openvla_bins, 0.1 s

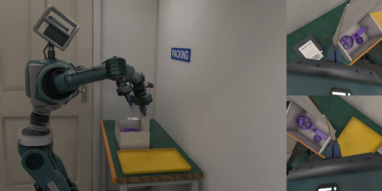R 3 98 1589, 15 87 46, 85 12 -51, 2. L -81 51 1929, 44 88 -18, -58 13 -80, 2. Base. Camera 594, 3 -98 -17

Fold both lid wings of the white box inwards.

125 128 130 127 142 130 0 126 129 124 129 114 125 1 128 128 128
